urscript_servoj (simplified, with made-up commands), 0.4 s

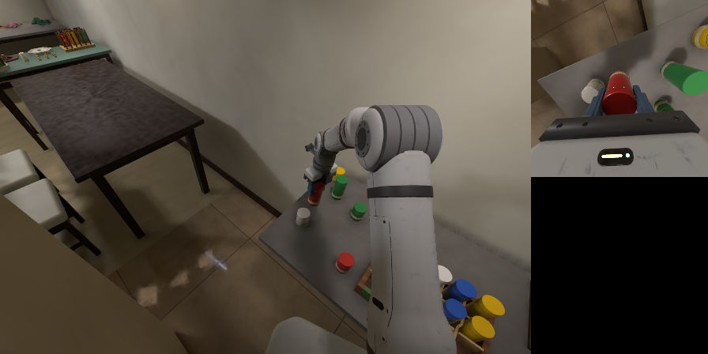R joints -25 44 89 0 47 -31, 607 254 120, 0 1 -100, 82 -57 0, 48. Torso joints 539. Base. Camera -2 185 773, 64 30 -71, 42 -91 0
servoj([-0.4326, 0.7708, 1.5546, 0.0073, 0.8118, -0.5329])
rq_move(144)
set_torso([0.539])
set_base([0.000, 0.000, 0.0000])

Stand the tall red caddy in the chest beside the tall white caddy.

servoj([-0.3173, 0.5838, 1.7606, 0.0095, 0.7975, -0.5382])
rq_move(163)
set_base([0.000, 0.000, -0.0001])
